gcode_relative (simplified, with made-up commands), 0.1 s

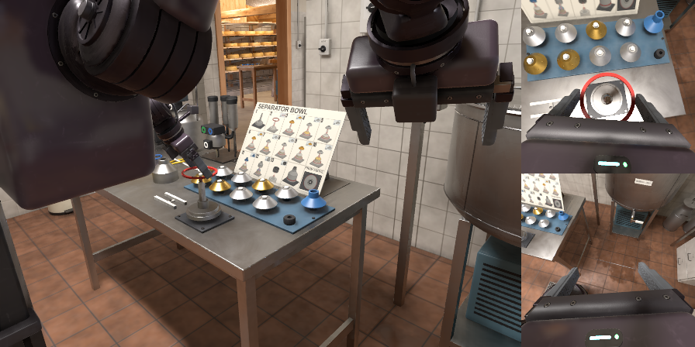R 272 -420 1154, 66 15 -73, 30 -95 8, 110. L 449 253 920, 49 -12 -87, -24 -97 0, 102. Base. Camera -118 -564 1250, 66 67 -34, 70 -71 -4

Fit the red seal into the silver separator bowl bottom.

T2 G91 G1 X-0.4 Y0.5 Z-10.8 A0.0 B0.0 C0.0 S99.1
